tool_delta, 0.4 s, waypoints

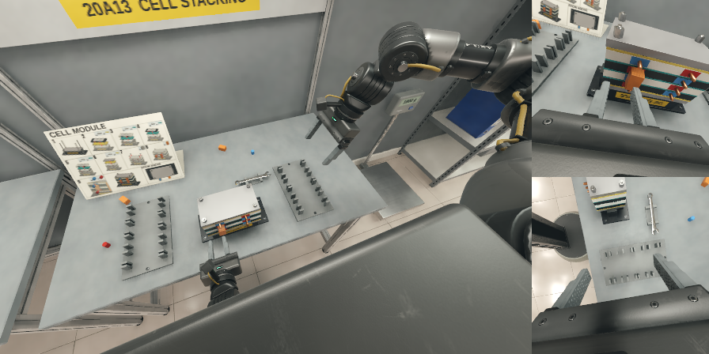R 159 426 419, -38 92 -6, -36 -8 93, 100. L -159 645 198, -31 35 89, 95 0 33, 34. Base. Camera 1599, 0 81 59, 100 0 0

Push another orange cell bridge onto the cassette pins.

R506525529509493471460 L528484497486514504540 B500500500
